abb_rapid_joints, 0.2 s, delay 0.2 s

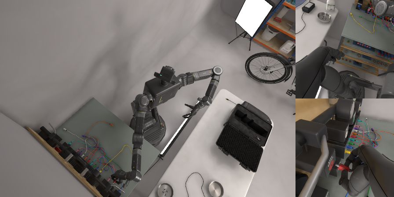R joints 52 29 20 49 -48 -101 124, 430 -702 160, 18 -50 -85, -94 -34 0, 0, tips 18 37 105, 18 58 107, 7 45 63, -10 43 56, -22 42 51. L joints -54 108 47 133 132 -45 16, 237 134 257, -63 -41 -66, -71 65 27, 96, tips 15 12 123, 21 -106 124, 4 -106 125, -13 -107 122, -28 -104 102. Torso joints 394. Base. Camera 539 -696 1720, -35 35 -87, 53 84 13
T_ROB_R: MoveAbsJ [51.9,29.0,20.3,48.6,-48.0,-100.9,124.2], vmax, fine, tool0;
T_ROB_R: g_MoveTo 0.0;
T_ROB_R: Set_thumb [17.6,36.9,104.9];
T_ROB_R: Set_index [18.5,58.2,106.5];
T_ROB_R: Set_middle [6.5,45.2,62.5];
T_ROB_R: Set_ring [-10.1,43.1,55.6];
T_ROB_R: Set_little [-21.9,41.7,51.0];
T_ROB_L: MoveAbsJ [-54.0,108.4,47.1,133.3,132.2,-44.7,15.7], vmax, fine, tool0;
T_ROB_L: g_MoveTo 96.0;
T_ROB_L: Set_thumb [15.0,12.0,123.1];
T_ROB_L: Set_index [21.1,-105.7,124.2];
T_ROB_L: Set_middle [4.0,-106.2,125.3];
T_ROB_L: Set_ring [-12.5,-106.9,121.5];
T_ROB_L: Set_little [-28.1,-104.4,102.2];
Set_torso [394.0];
Set_base [0.0,0.0,0.0];

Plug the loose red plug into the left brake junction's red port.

T_ROB_R: MoveAbsJ [57.9,30.6,19.8,38.2,-48.4,-99.9,125.9], vmax, fine, tool0;
T_ROB_R: Set_thumb [22.5,64.0,83.4];
T_ROB_R: Set_index [25.6,30.5,84.8];
T_ROB_R: Set_middle [6.5,44.4,63.0];
T_ROB_R: Set_ring [-10.4,42.6,55.7];
T_ROB_R: Set_little [-21.3,41.3,51.8];
